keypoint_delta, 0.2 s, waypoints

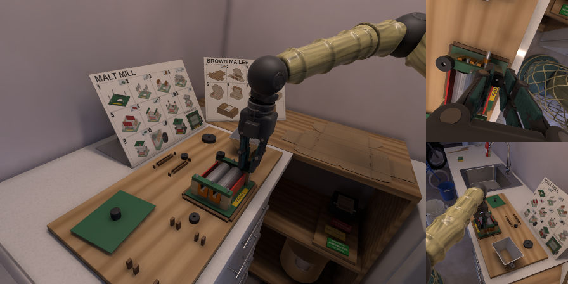R 131 344 512, 0 100 0, 86 0 -51, 21. Base. Camera 1363, 4 50 87, 100 -9 0

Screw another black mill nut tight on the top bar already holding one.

R499500500525501496476501503 B500500500
